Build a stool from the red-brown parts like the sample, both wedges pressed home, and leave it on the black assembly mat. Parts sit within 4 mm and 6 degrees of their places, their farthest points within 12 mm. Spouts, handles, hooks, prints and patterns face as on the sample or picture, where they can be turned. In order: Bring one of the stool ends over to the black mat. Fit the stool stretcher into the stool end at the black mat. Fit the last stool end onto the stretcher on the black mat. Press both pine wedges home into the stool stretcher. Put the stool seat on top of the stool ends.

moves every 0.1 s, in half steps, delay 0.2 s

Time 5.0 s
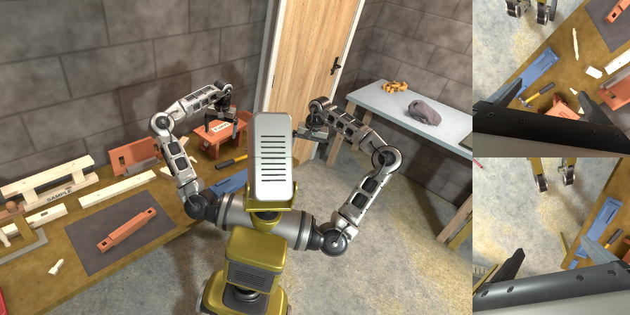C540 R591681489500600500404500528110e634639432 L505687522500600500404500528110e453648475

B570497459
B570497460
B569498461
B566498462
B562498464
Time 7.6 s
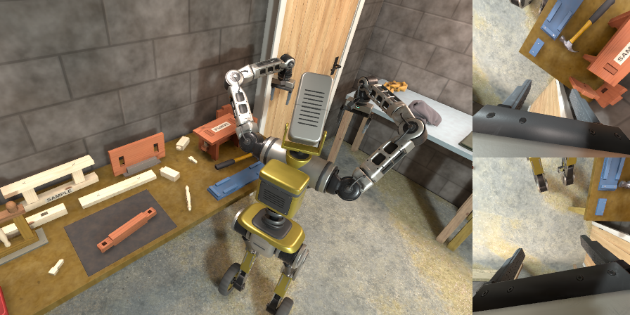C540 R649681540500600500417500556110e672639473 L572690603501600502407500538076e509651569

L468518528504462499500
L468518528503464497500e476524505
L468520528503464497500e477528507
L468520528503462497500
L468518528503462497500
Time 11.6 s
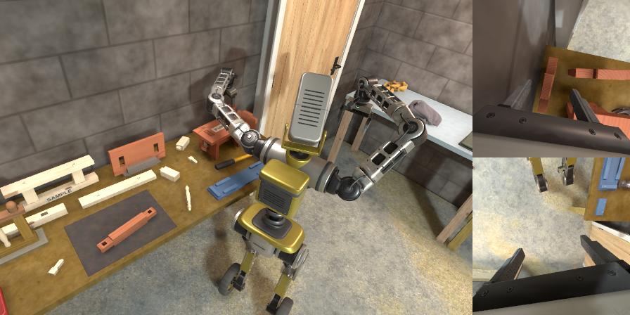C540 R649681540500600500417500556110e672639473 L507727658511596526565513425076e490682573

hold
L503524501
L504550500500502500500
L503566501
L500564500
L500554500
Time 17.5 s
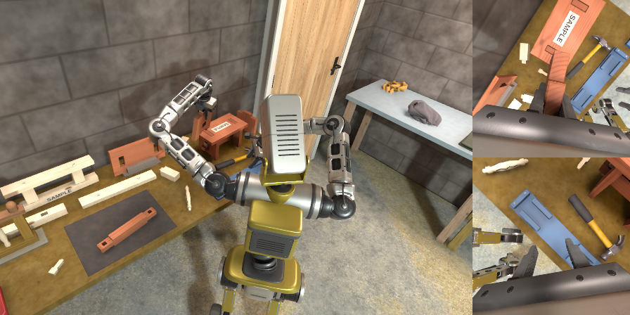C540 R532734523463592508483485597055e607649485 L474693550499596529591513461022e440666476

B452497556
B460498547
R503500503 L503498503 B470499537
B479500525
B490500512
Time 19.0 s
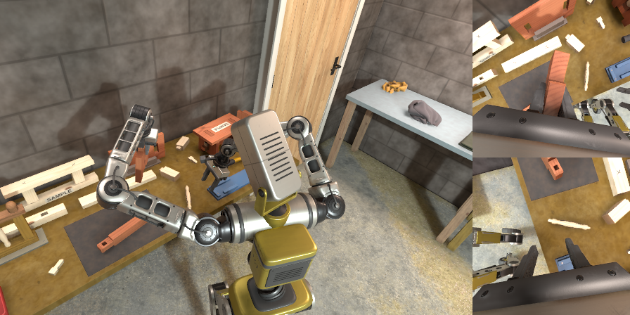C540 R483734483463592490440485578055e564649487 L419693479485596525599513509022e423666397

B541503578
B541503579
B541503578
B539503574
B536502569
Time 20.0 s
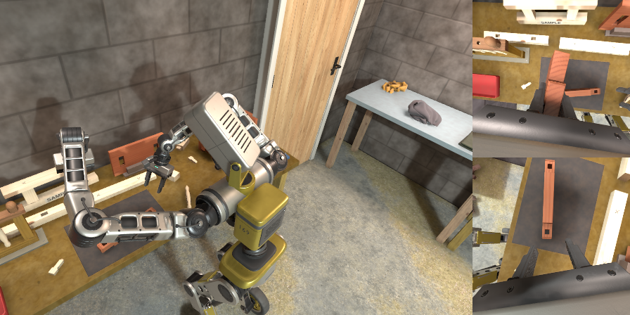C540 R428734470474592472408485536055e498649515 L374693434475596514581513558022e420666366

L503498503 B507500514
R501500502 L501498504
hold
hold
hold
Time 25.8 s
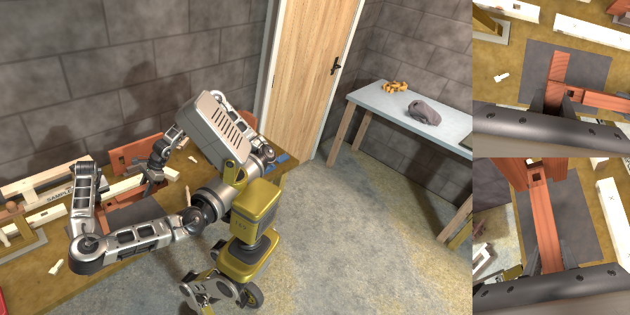C540 R424733463463587469436500577032e492655525 L387721436484597520577500563022e421678358

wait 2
L500500500
L503502503502498499500
L507504506
L509502507e501492502
L509498507
L509498507
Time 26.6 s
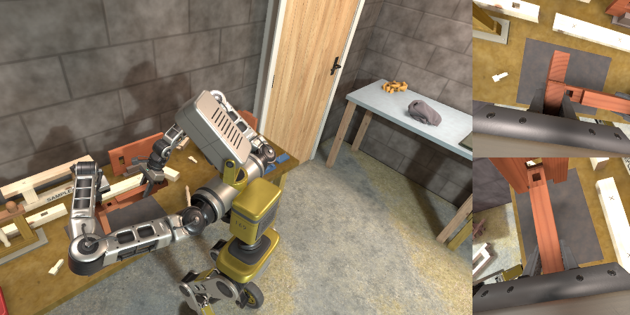C540 R424733463463587469436500577032e492655525 L388722436484597521577499564022e421678357

L509498507
L509498507
R499498498 L509498507501500497500
R496498495 L509498507
R491498493 L509498507
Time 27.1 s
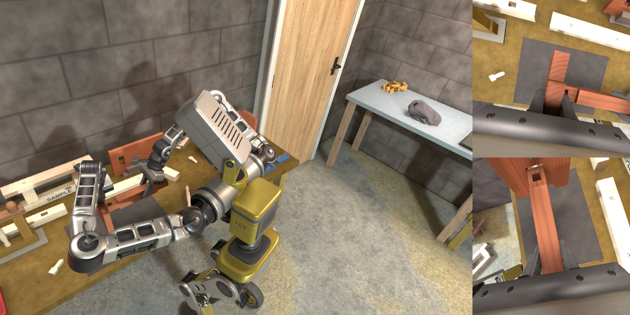C540 R424733463462587468436500577032e492654525 L391722438484597521577499564022e421676359

R491500493 L509498507
R491500493 L509498507503500497500
R490500491 L512498508
R490500491 L512498508
R490500491 L510498509501502497500
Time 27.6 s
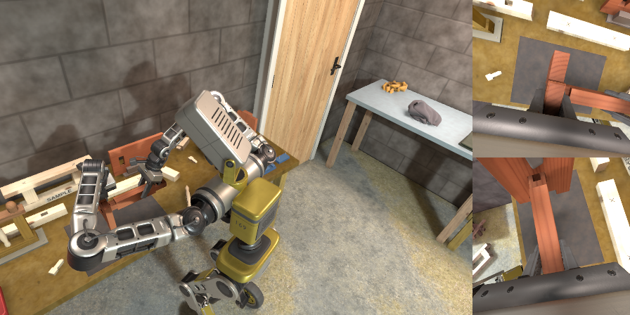C540 R422733461462587468436500577032e490656524 L393722440485597522577497564022e420676359

R491500493 L509498507
R491500493 L509498507
R491500493 L512498508
R491498493501502502500 L512498508
R491498493 L512498508
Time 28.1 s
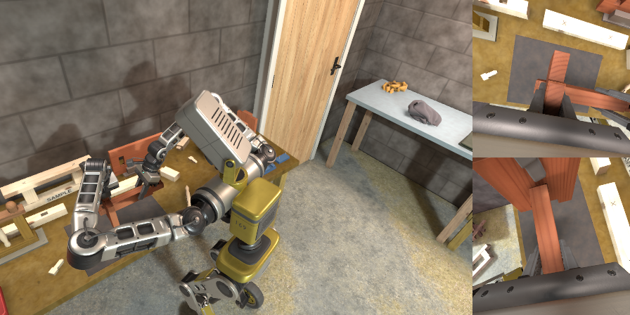C540 R419733459463587468436500577032e488657522 L395722442486597522577497564022e420675360

R487498490 L515498511
R500498500500500500500 L502498499501500497500
L502498499503500497500
R500498500500500500500
hold
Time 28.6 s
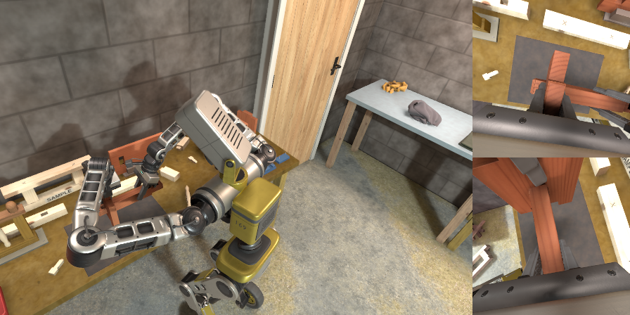C540 R419733459462587469436500577032e488656521 L395722442485597521577499564022e420675361

hold
R500498500
R499500498498502501518 L502498499503500497500
hold
hold
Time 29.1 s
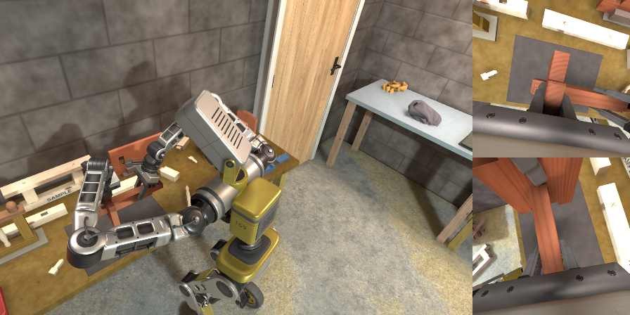C540 R419733459462587469436500577038e488656521 L395722442486597522577497564022e420675360

hold
R506490504
R516466513
R527444526
R538432541500502500500 L501496502
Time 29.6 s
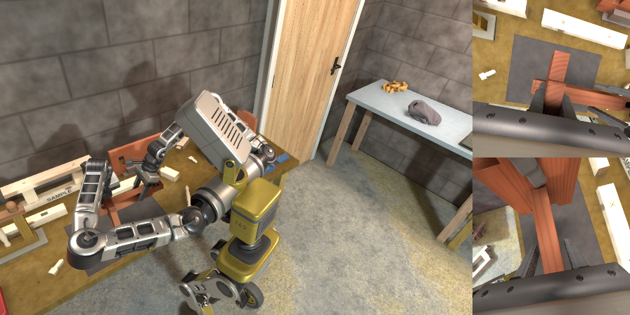C540 R420730460462587469437500577050e490655523 L395722442486597522577496564022e420676360

R545438560501506497494
R549462580500512496500
R548486595502518495500
R547500602502520495500
R545504603502520493500e572498547
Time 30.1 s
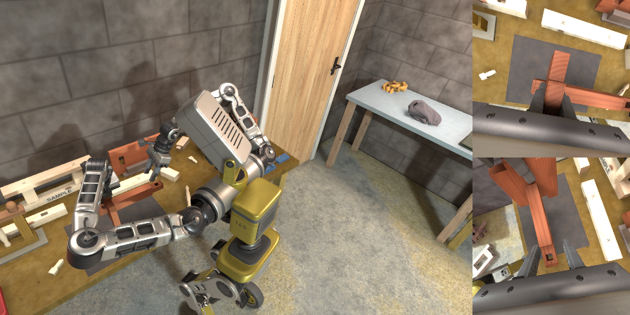C540 R431717475461588472442501581044e504649533 L395722442486597522577496564022e420675360

R545506603502520493500
R545506603502520495500
R545508603502520495500
R545508603502520495500
R542506602503520497500e571518528
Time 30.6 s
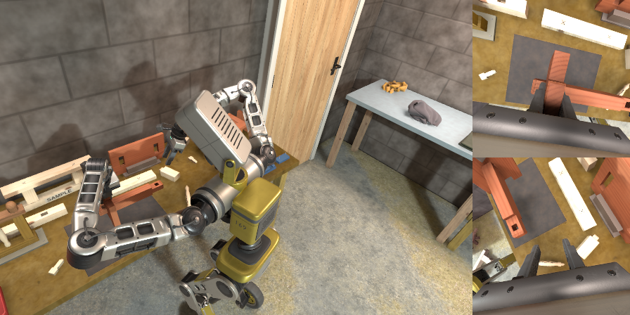C540 R444719506461590481460502592044e527651549 L395722442486597522577496564022e420676360

R544506601501520497500e573532532
R545506603501520497500e571544532
R545508603501522497500e567554529
R545508603503522497500e563552523
R544506601503520497500e559554518
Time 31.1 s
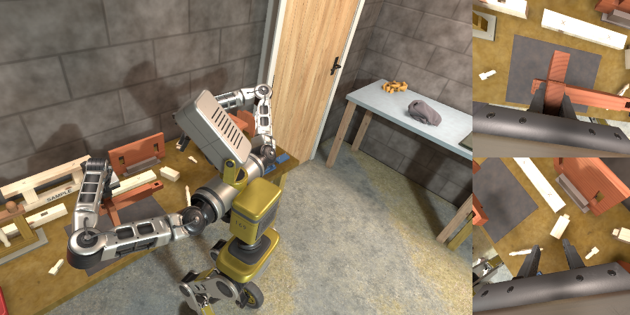C540 R456720534460591489479502598044e547661557 L395722442486597522577496564022e420676360

R545506603502520499500e556552512
R547508602502522499500e553540505
R548506599502522499500
R551504596502520499500
R557506596502520499500
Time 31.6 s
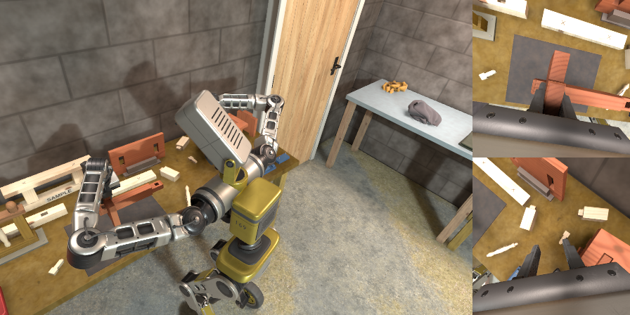C540 R467722559460592498496501600044e560672560 L395722442486597522577496564022e420676360

R561506594503522501500
R564506591503522501500
R567506588503520501500
R569506587503520501500
R571506586503522501500
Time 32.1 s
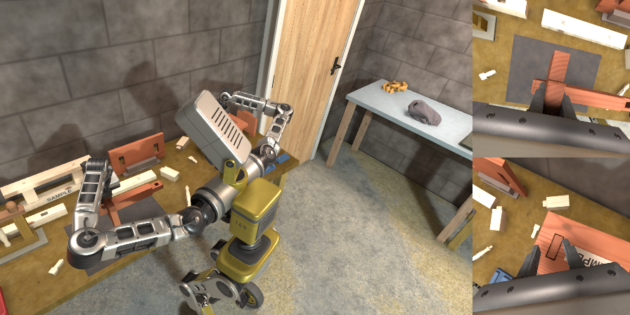C540 R485724586460591507517500598044e574683558 L395722442486597522577496564022e420676360

R572508585501522502500
R572508585501520504500
R572508584503520503500
R572506584503520503500
R571506586501520504500
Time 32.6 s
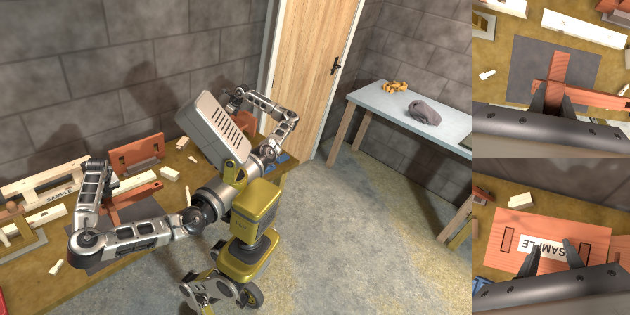C540 R504726610460590516536499593044e581690555 L395722442486597522577496564022e420676360

R571506586501520504500
R572506585501522504500
R572506584502520506500
R569506582504520505500
R562504576503518503500
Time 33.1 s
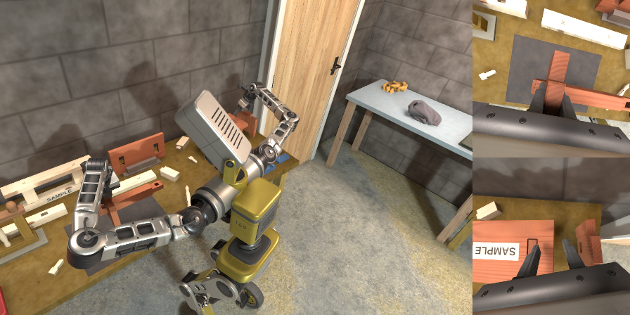C540 R522727631460589524552500586044e580690556 L395722442486597522577496564022e420676360

R549502560501514504500
R533502539501510504500
R516502519
R505500507
hold
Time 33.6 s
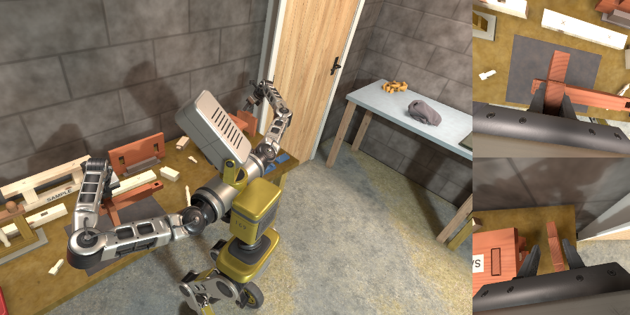C540 R535729646460587530562501579044e572687559 L395722442486597522577496564022e420676360

hold
hold
R497522503
R493546505502500499500
R495558504
R500558500
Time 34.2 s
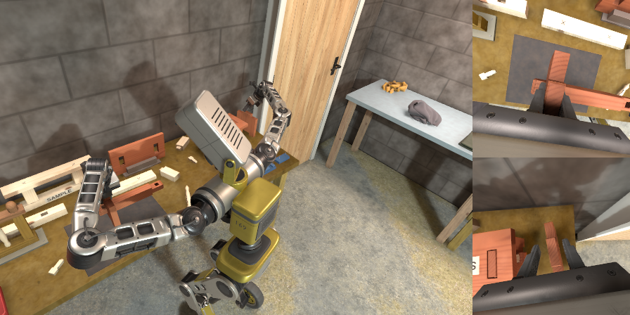C540 R534733647461587531562500578044e571688560 L395722442486597522577496564022e420675360

R502550499
R502538499
R500528500
R500522500
R500512500
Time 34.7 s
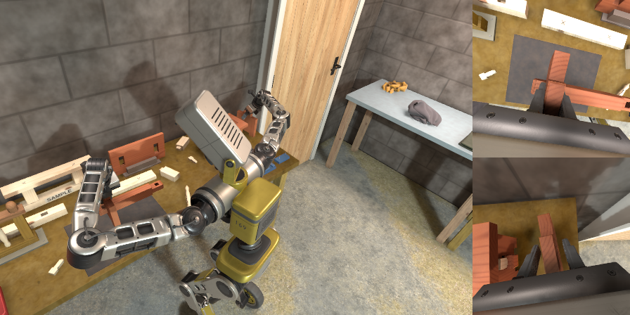C540 R534745647461586531562500578044e572691560 L395722442486597522577496564022e420675360

hold
hold
R500500500499500498460
R500500500499500498460
R500500500500500500460
R502500499500500500490
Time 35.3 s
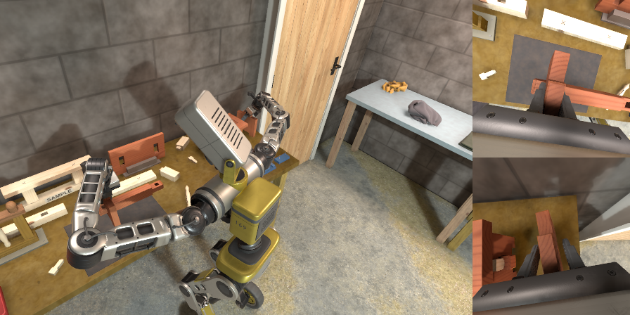C540 R534747647461587531562500578042e571692560 L395722442486597522577496564022e420675360

R500500500500500500490
R500500500500500500490
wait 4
R501468502 L486524501502508499500
R501436502 L467550504502516499500
R497406499e499470498 L455572505501522497500
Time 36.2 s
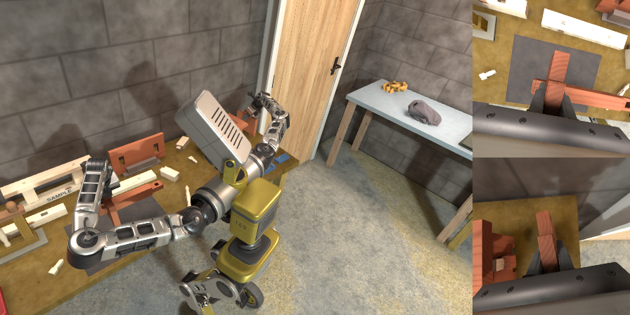C540 R534745647461587531562500579022e571691560 L394724443486596523578496562022e419676360

R499392498e495466498 L449578507502526499500
R500384500e482460503 L457568504502522499500
R500386500 L468548502502516499500
R496386495 L484524502502510499500
R492390486501496497500
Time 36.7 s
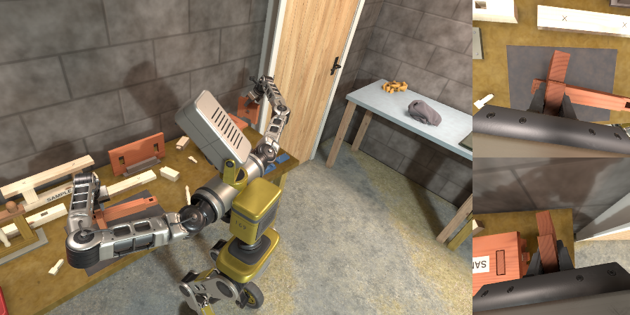C540 R534720647461587531562500578022e570684560 L383741444492596525588495547022e416680364

R483398468502488493500 L500496500500500500500
R471414447502480488500
R460440426503472486500
R455468413502468484500
R453488407502466482500
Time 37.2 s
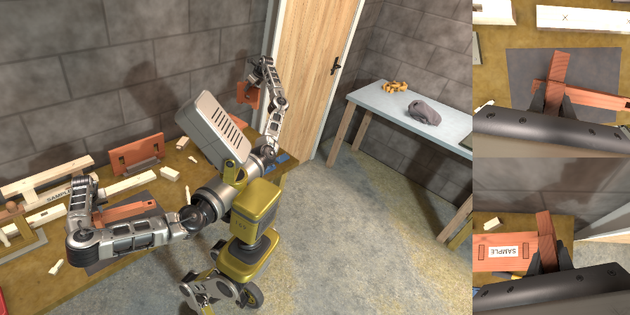C540 R529693638464589528553495585022e565673559 L382743444492596526590496544022e416681365

R450498406500464483500e527508492
R450502406498464484500e517504493
R451502403499464486500e511500496
R449502404499462486500e504500499
R450502406497462486500e497496499
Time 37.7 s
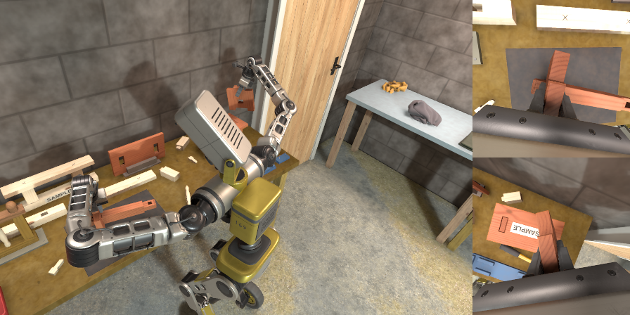C540 R517691614471594519522488597022e574675556 L382743444492596526590496544022e416681365

R450502406497462486500e488490503
R450502406497462486500e486486501
R449500404496462489500e483478500
R449502404494462490500
R449500404494462490500
